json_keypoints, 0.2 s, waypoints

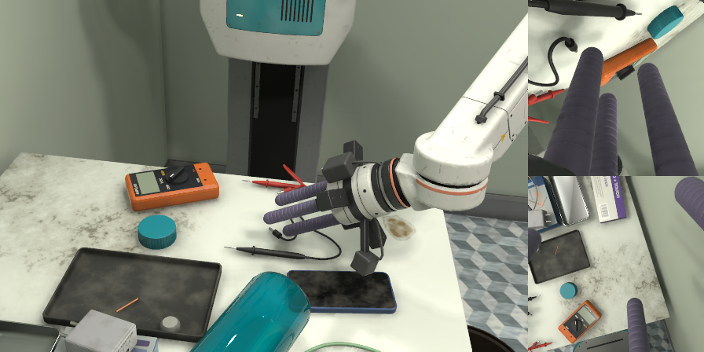R 664 -336 408, 57 -9 -81, 35 -87 35, 116. L 611 66 58, -22 -80 -56, 77 -49 40, 34. Camera 1273 95 579, -82 -7 -57, -12 99 5
{"right": {"points": [595.3, -324.9, 506.0, 640.9, -276.9, 384.9, 687.8, -395.5, 432.0]}, "left": {"points": [637.6, 162.0, 125.9, 632.4, 53.0, 69.1, 590.5, 80.0, 47.3]}}

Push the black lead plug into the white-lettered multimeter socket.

{"right": {"points": [595.0, -325.2, 505.9, 640.6, -277.2, 384.9, 687.5, -395.9, 432.0]}, "left": {"points": [639.8, 179.3, 119.8, 623.1, 65.9, 72.4, 578.6, 100.7, 46.0]}}
